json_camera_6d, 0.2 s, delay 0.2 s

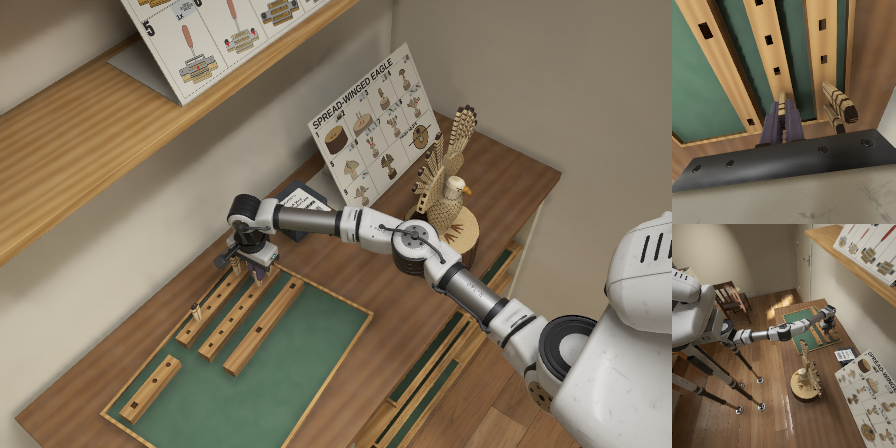R -184 116 1559, 2 62 78, -85 -40 34, 6. Base. Camera 2209, -1 -63 -78
{"arm": {"position": [-0.184, 0.116, 1.559], "rotation": [-0.524, 0.675, -0.520, -0.852, -0.400, 0.339], "gripper": 0.006}, "base": [0.000, 0.000, 0.000]}

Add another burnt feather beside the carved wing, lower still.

{"arm": {"position": [-0.173, 0.102, 1.517], "rotation": [-0.524, 0.679, -0.514, -0.852, -0.412, 0.324], "gripper": 0.000}, "base": [0.000, 0.000, 0.000]}
